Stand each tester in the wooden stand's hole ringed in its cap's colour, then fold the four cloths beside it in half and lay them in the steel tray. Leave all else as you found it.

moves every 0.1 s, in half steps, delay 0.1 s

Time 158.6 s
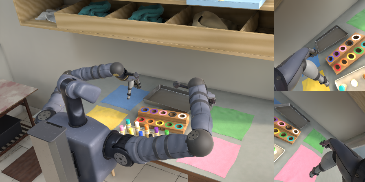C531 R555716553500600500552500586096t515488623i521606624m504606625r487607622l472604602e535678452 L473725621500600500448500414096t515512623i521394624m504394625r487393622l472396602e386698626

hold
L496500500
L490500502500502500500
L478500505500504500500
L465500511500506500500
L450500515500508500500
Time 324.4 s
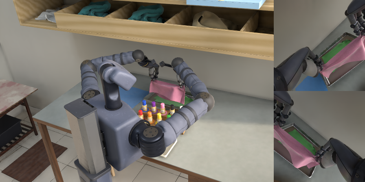C531 R543737649497600501545500589000t515536623i521547625m503545624r487547621l472549609e558704551 L505737677503600497431500427000t514463622i521450625m505450622r487453621l473451609e406702665

R502506501500490500500 L502508501500506500500
R504508502500486500500 L501508503500506500500
R504510502500484500500 L501508503500508500500
R504510502500484500500 L501510503500510500500
R504510502500484500500 L500512504500510500500
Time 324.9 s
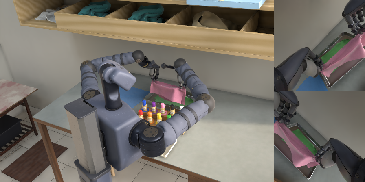C531 R544739650497600500535501594000t515536623i521547625m503545624r487547621l472549609e558706550 L505739677503600497427500431000t514463622i521450625m505450622r487453621l473451609e406703665

R504510502500486500500 L500514504500510500500
R504510502502486501500 L500512504500510500500
R504510502502484501500 L500512504500510500500
R504510502500484500500 L500510504502508501500
R504510502500486500500 L500510504502506501500
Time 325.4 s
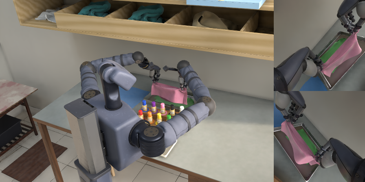C531 R544742651496600501521500598000t515536623i521547625m503545624r487547621l472549609e559710550 L506742678502600496421500439000t514462622i521450625m505450622r487453621l473451609e405705665

R502508501500488500500 L498508504500506500500
R503506499498490499500 L498506504
R503504499498492499500 L498502504500502500500
R503502499500494500500 L499502502
L497502501502502501500
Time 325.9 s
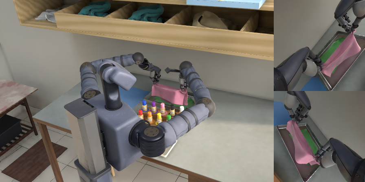C531 R544744651497600499510501599000t515536623i521548625m503545624r487547621l472549609e559711550 L506744678502600496418500442000t514462622i521450626m505450622r487453621l473451609e405706665

hold
L497500503500500500500
hold
hold
hold
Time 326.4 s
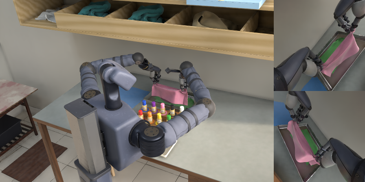C531 R544744651496600500509501600000t515536623i521548625m503545624r487547621l472549609e559712550 L506744678503600497418500443000t514462622i521450626m505450622r487453621l473451609e405706665

hold
hold
hold
hold
hold
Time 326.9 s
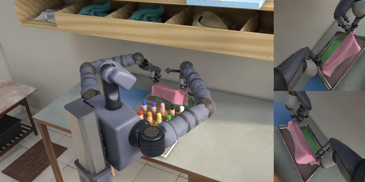C531 R544744651496600500509501600000t515536623i521548625m503545624r487547621l472549609e559712550 L506744678503600497418500443000t514462622i521450626m505450622r487453621l473451609e405706665

hold
hold
hold
hold
hold
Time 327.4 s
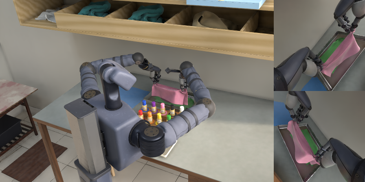C531 R544744651496600500509501600000t515536623i521548625m503545624r487547621l472549609e559712550 L506744678503600497418500443000t514462622i521450626m505450622r487453621l473451609e405706665

hold
hold
R502504496 L497504501
R500510496 L496510498
R500518496 L495518496
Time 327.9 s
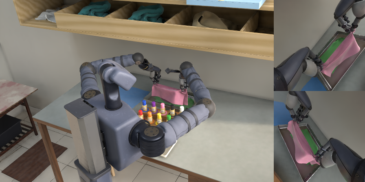C531 R544745651496600500509501600000t515536623i521548625m503545624r487547621l472549609e559712550 L506745678503600497418500443000t514462622i521450626m505450622r487453621l473451609e404706665

R499526497501500498500 L496526498
R503532503503500497500 L502534505503500499500
R510536513504500495500 L510536513506500496500
R517534521506500496500 L516534523508500497500
R522532525507500494500 L518532528509500495500
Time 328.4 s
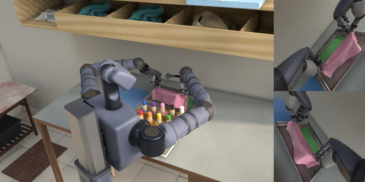C531 R545753653499600502509498600000t515536623i521548625m503545624r487547621l472549609e559716550 L508753680504600499418503443000t514462622i521450626m505450622r487453621l473451609e404708665

R523530528508502492500 L519530530507498494500e510506502
R522526529510506493500 L519526530507496494500e516502503
R522526529509510495500 L521526531510494493500
R523528528509514495500 L521530531510492493500
R523530528511516494500 L519530530510490491500
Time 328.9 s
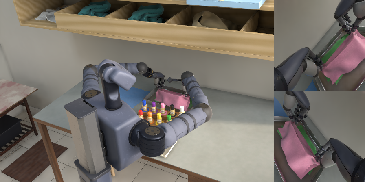C531 R551760661504599510515490598000t515536623i521548625m503545624r487547621l472549609e556721553 L514761688509599507420511441000t514462622i521450626m505450622r487453621l473451609e408711666

R521532527514518493500 L518530528511490490500
R519530526513520495500e487514510 L517530525511490490500
R518530523513520495500e486514511 L515532524509490491500m500505498
R513528519512518497500e487518510 L513530521508490492500
R510526513510514498500e490518509 L511524514507492494500
